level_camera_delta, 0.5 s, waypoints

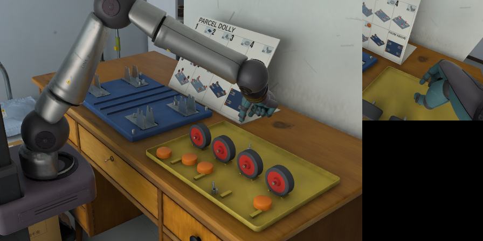R 188 535 1118, -25 90 35, 74 -5 67, 13, tips 15 26 124, 15 63 125, 6 44 74, -10 40 66, -22 39 59. Base. Camera 661, 0 44 90, 100 0 0

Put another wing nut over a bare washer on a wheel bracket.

R502497496475541487495t500504501i500500500m500500501r500500501l501500500 B500500500
